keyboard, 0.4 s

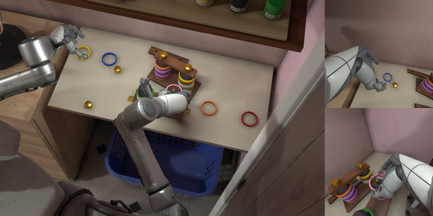R 68 1155 649, 0 72 69, 100 3 -2, 37, tips 12 11 134, 16 82 136, 7 47 76, -11 44 68. L -247 1085 786, 56 82 14, 25 0 -97, 45, tips 12 -9 134, 16 -93 135, 7 -47 80, -11 -43 71. Base. Camera 1287, 2 89 45, 100 -2 0

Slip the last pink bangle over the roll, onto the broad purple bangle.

R> f42 x15 L> x1
